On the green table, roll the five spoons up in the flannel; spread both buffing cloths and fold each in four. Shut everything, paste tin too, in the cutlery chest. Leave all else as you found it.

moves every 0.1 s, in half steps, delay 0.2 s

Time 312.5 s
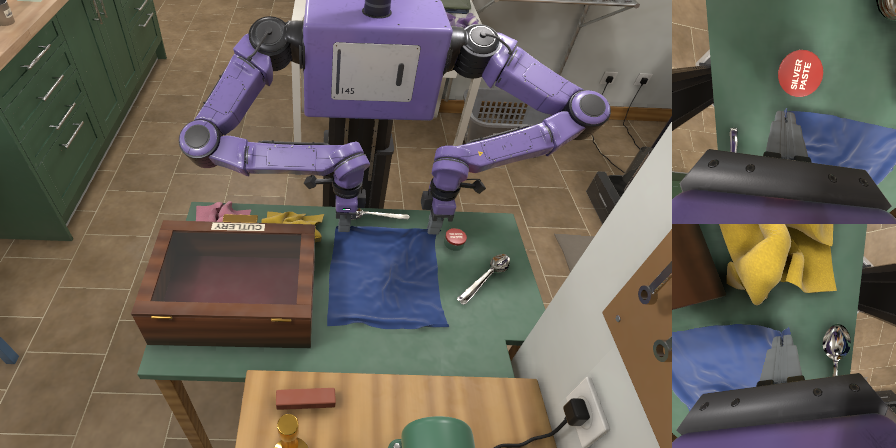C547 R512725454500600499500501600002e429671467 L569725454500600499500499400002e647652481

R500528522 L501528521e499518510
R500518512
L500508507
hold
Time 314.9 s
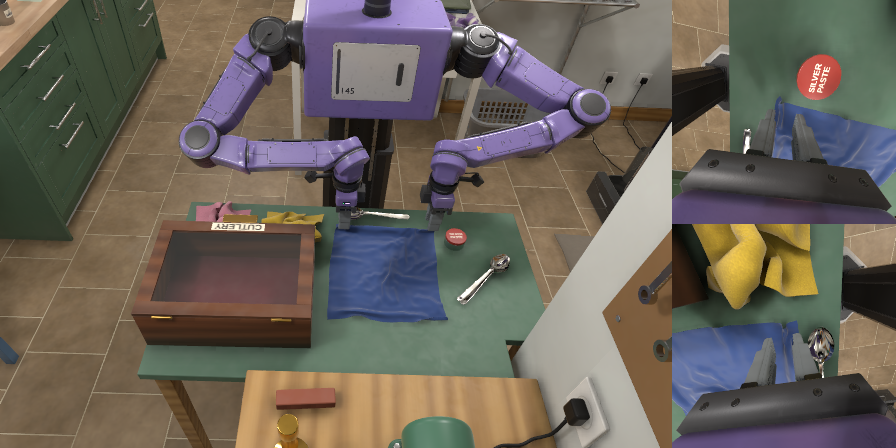C547 R512722459500600500500500600026e429669466 L569721457500600500503500400026e648650483

R534482523 L559476436500458500500
R539486527e538502478 L567480427500458500500
R540490529e540504481 L570486424500458500500
R540492529e541506483 L570490424500458500500
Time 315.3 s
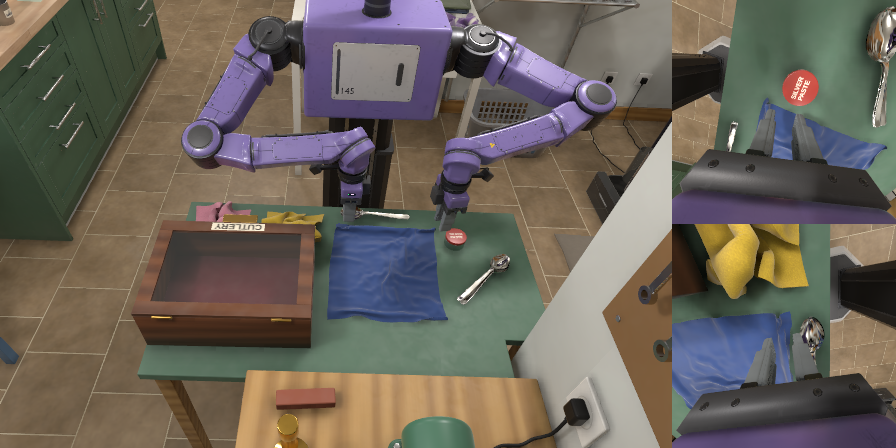C547 R516718462500600500500500600026e433668463 L576716450500600500523500403026e651646486

R539496527 L566496429500460500500
R536500527500500500497 L563502431500462500500
R533504526500500500497 L558508435500464500500
R532506525 L556512436500464500500e499506498
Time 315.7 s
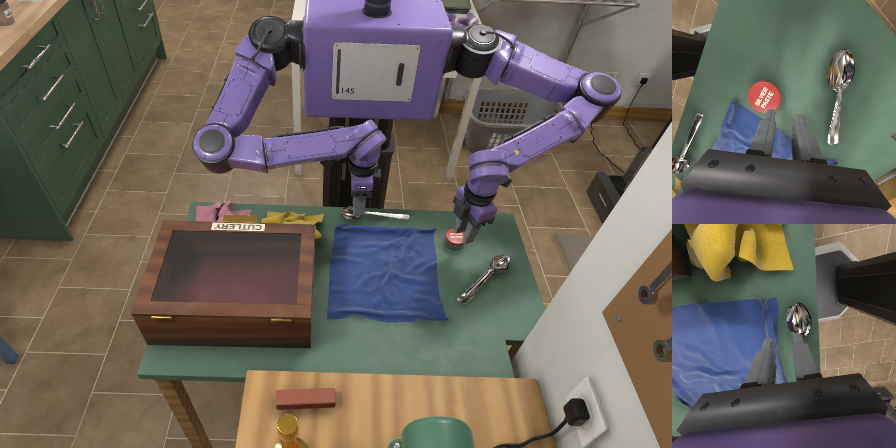C547 R522717466500600500500500600026e440669460 L587715438500600500544500410026e653644489

R531508523 L552516441500466500500
R527510521 L548518448499468498500
R522510517 L539516456499474498500
R517508513 L531514466499480498500
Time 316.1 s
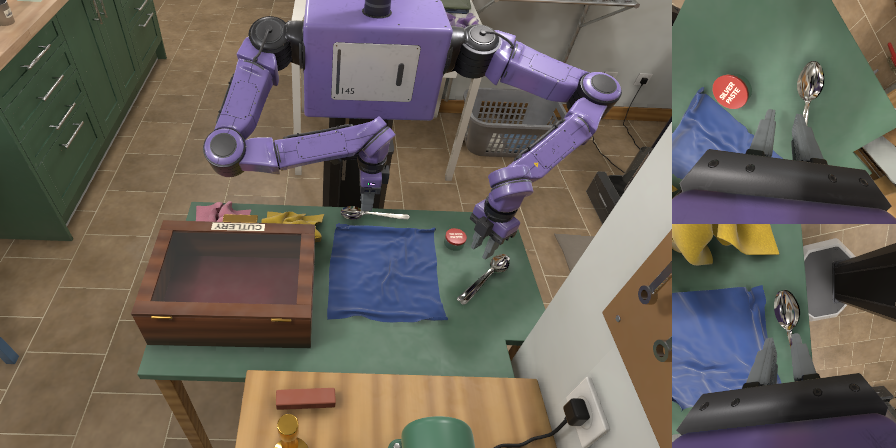C547 R527718470500600500500500600023e445670458 L596717428500600501561501421026e652645488

R510506508e512510504 L518510479
hold
L502502496
hold
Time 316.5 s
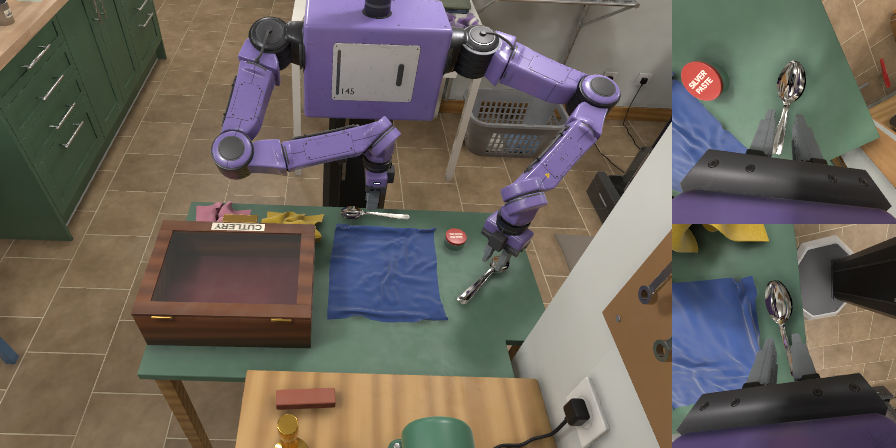C547 R530720472500600500500500600023e448671458 L601719423500600501569500428026e652645487

R500500500
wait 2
R500504500 L500504500
R500510500 L498510501
R500520500 L497520499498498501500
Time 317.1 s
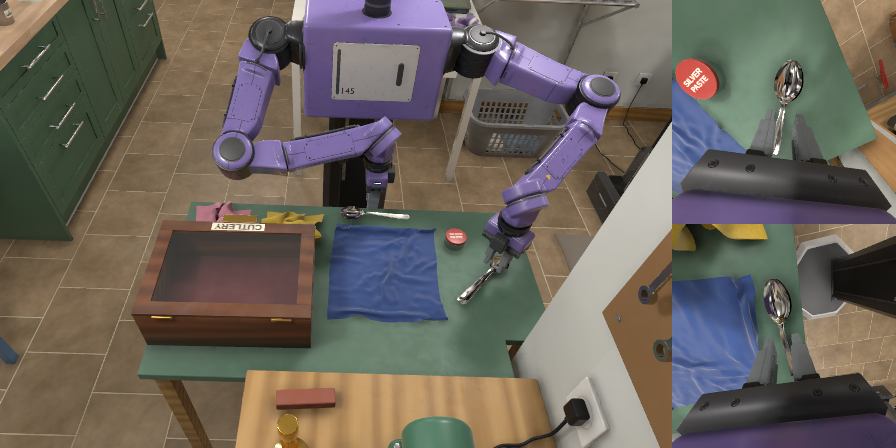C547 R530720472500600500500500600023e448671459 L601719423500600500569500428026e652645487

R500528500 L496528500
R502532499 L496534498
R502534499500502500500e498524515 L494536499
R502534499 L494534499500498500500
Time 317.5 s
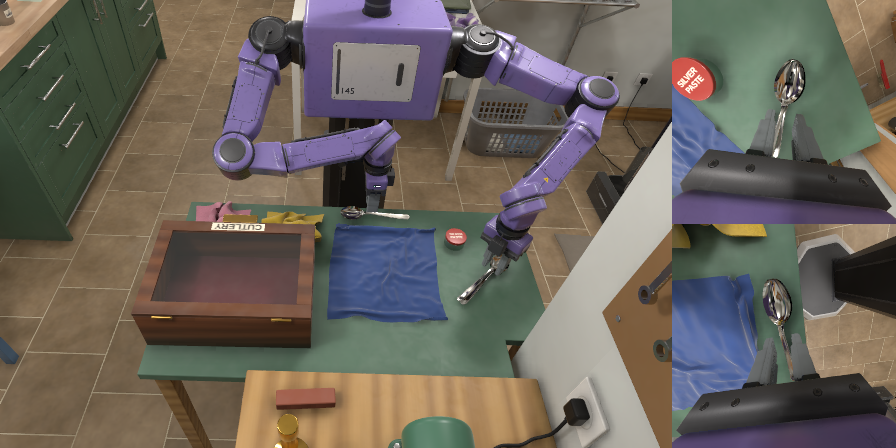C547 R530723472500600500500500600023e447673460 L601723423500600500570500428026e651646486

R500532500 L494532499
R500526500 L497526499
R500518500 L497520499
R500512500
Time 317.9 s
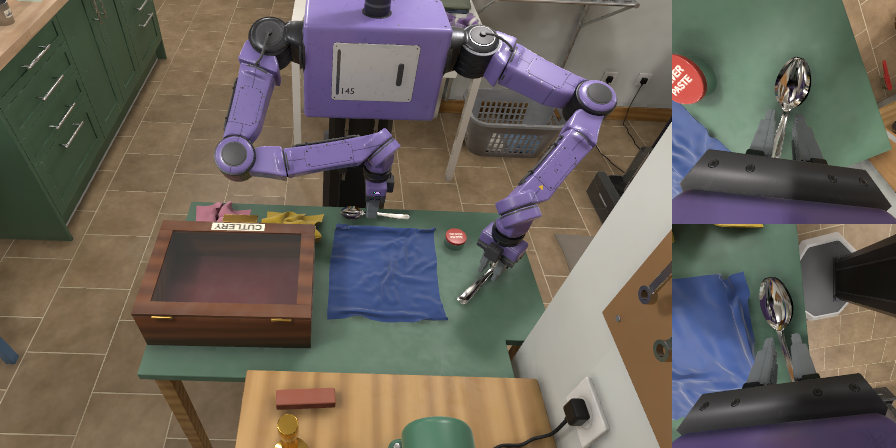C547 R531729472500600500501500600023e447676462 L600728422500600500570500429026e650648485

R500506500
L500502500
hold
hold
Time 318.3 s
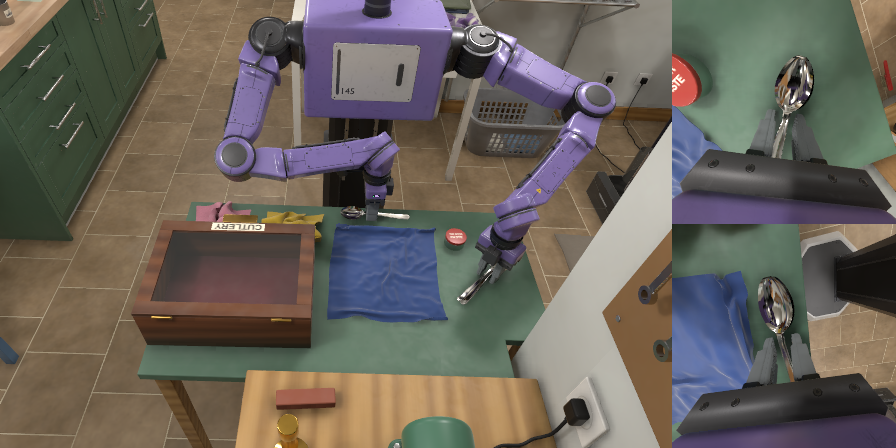C547 R531730472500600500501500600023e447677462 L600730422500600500570500429026e650649485

R500500500500502500492 L500500500500500500492
hold
R500500500500500500494 L500500500500500500492
hold
R500498500500500500497 L500500500500500500495
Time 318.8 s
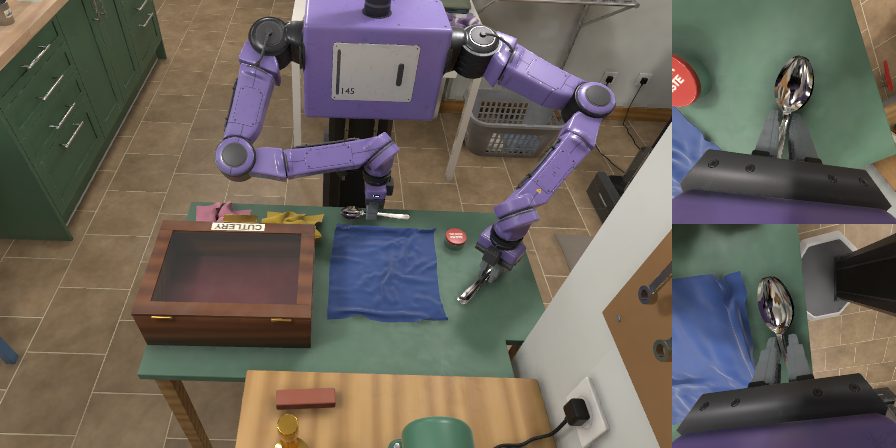C547 R531730472500600500502500600008e447677462 L600730422500600500570500429013e650649485

hold
L500500500500500500497
hold
R500500500500500500497
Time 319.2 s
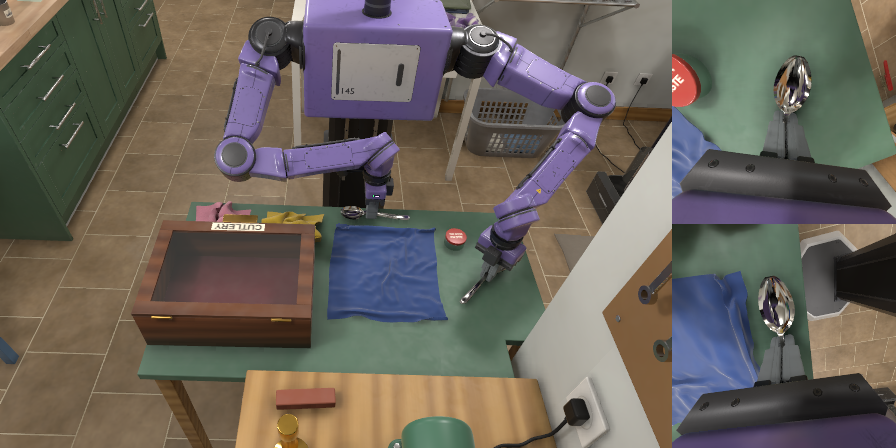C547 R531730472500600500502500600006e447677462 L600730422500600500570500429006e650649485

hold
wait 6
R500486500 L500488500
R500470500e500490493 L498476501e504498507
R500456500 L498460501
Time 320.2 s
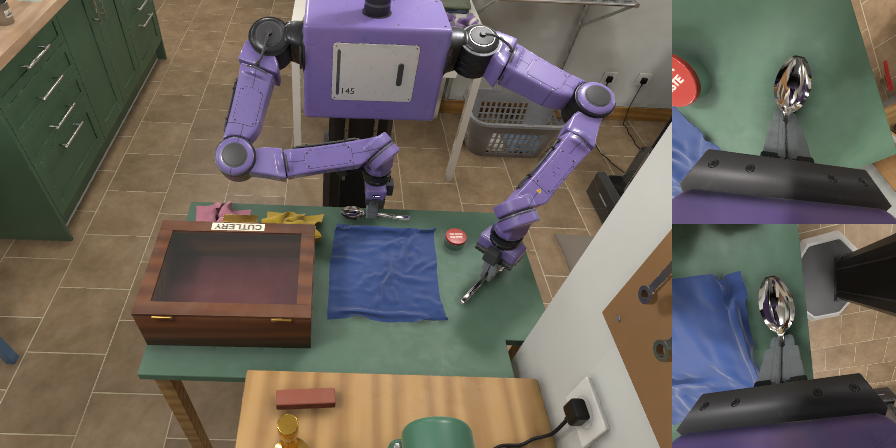C547 R531730472500600500502500600006e447677462 L600730422500600500570500429006e650649485

R499448498 L497454502500502500500
R500452486497498499500 L492458503500510500500
R502460466499496498500e500476486 L485466502500518500500
R505470440500494500500e501484490 L476476503500524500500
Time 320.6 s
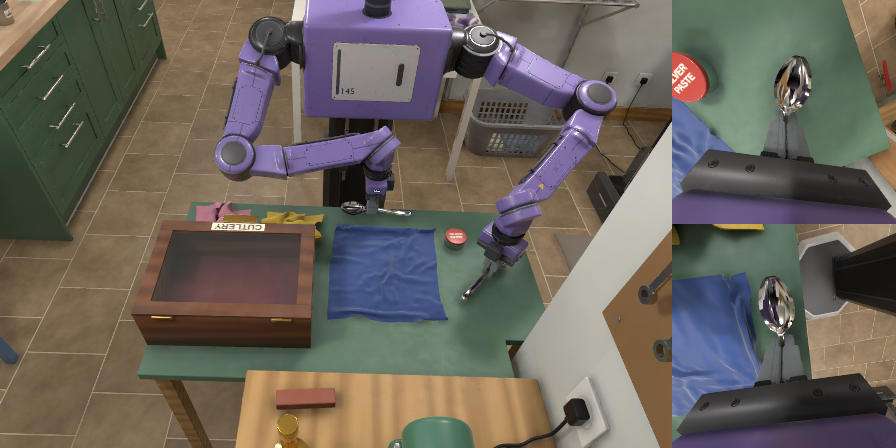C547 R531724471500600500502500600006e448673460 L600724422500600500570500429006e651647486

R504478421500494500500e502486492 L471482502500528500500
R505484411500494500500e505488492 L469486503500528500500
R504490410500494500500e505490492 L469488503500528500500
R505498414500494500500e507496496 L472490504500524500500
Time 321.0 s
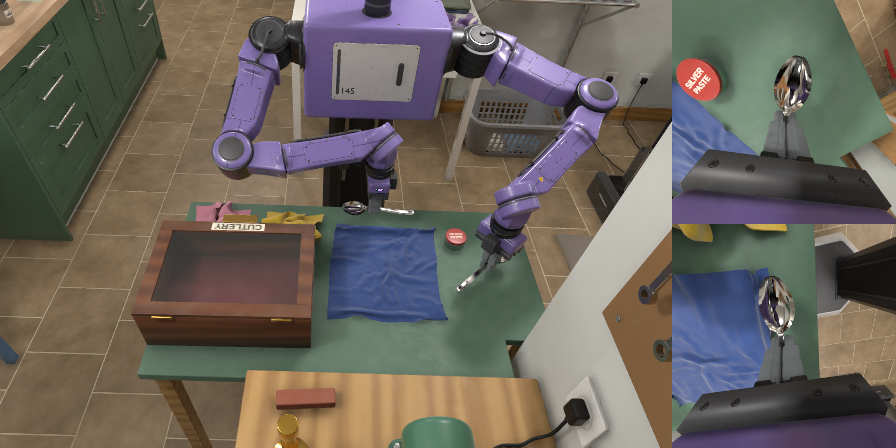C547 R531719462500600500499500600006e448670458 L596721423500600500560500420006e650647484

R502502418500494500500e510498496 L474490504500522500500
R503508422498494501500e511502498 L479492504500520500500
R503514422498494501500e513504499 L480494506500518500500
R504518429e514508500 L482494505500518500500
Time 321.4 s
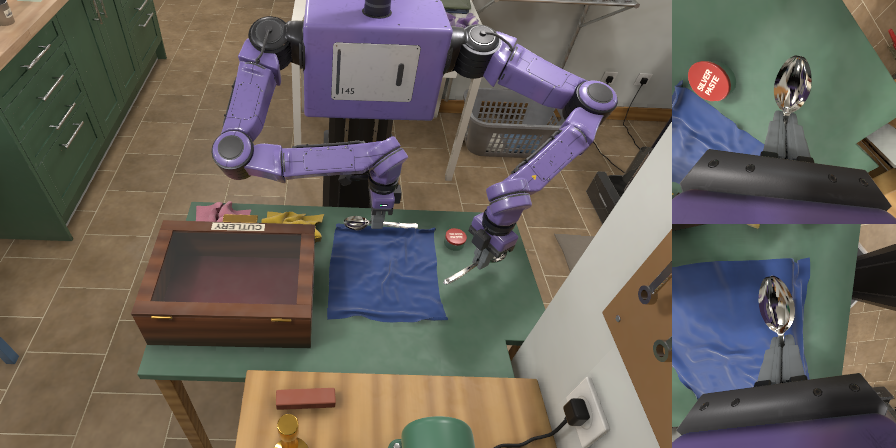C547 R532718449500600500495500600006e449670457 L592719423500600500549500413006e649647483

R503520434499496498500e515508502 L483496504500516500500
R500518448499496498500e511508502 L488496503500512500500
R500514460 L492498503500510500500
R499510477
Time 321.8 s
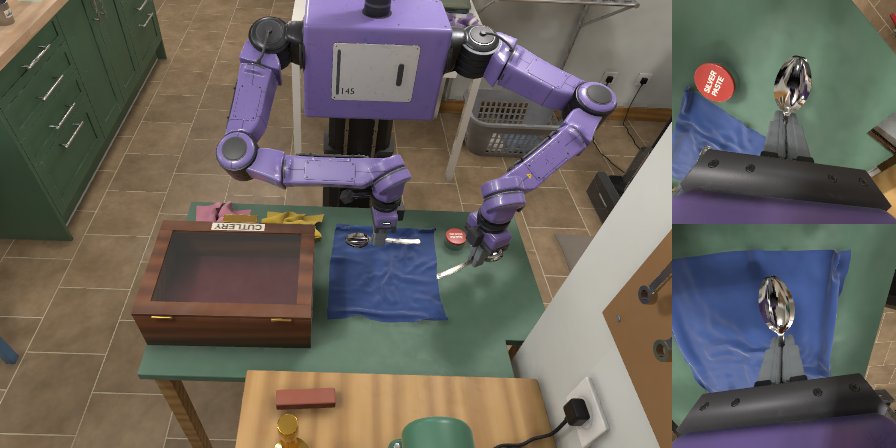C547 R533721437500600500493500600006e451671458 L589718424499600500541500409006e648647481

R500504488
hold
hold
hold
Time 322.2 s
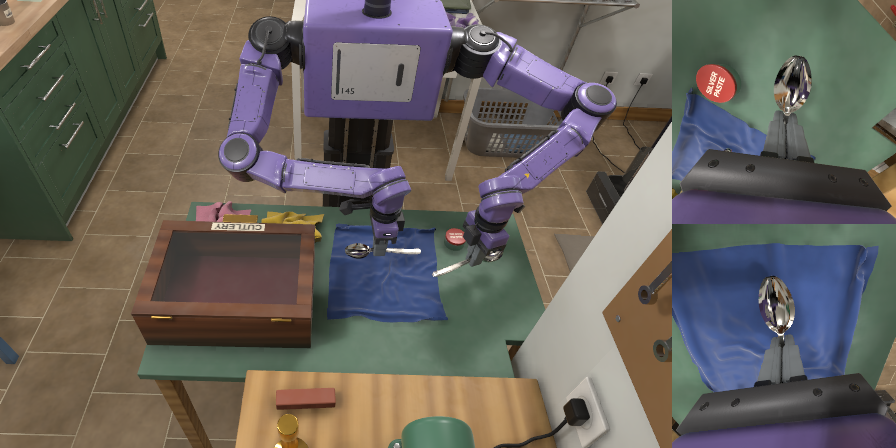C547 R533723433500600500492500600006e452671458 L588718424499600500537500407006e648647481

R501504497
R501508494
R502516492501502502500
R502522489501504502500
R501524487
